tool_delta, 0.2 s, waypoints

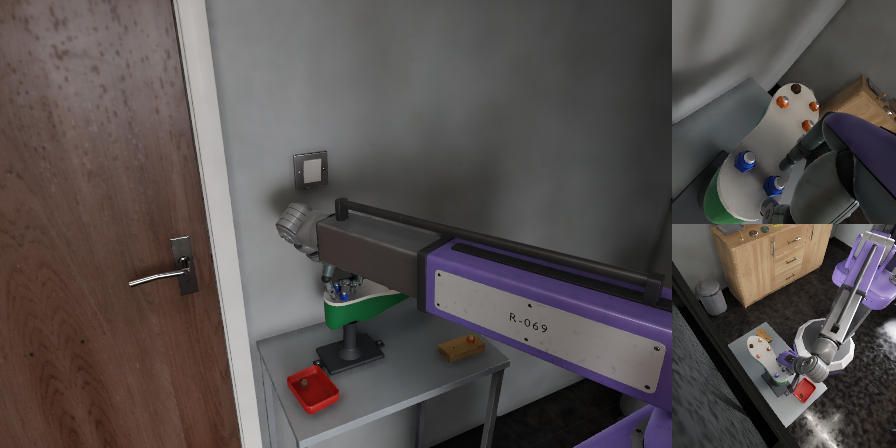R 6 546 846, 0 100 -1, 88 1 47, 14, tips 15 24 122, 15 71 123, 6 35 83, -8 30 76, -18 32 68. Base. Camera 755, -1 41 91, 100 2 0

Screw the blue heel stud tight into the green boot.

R500500498499500400499t500500500i501500500m500501503r500500501l500501503 B500500500
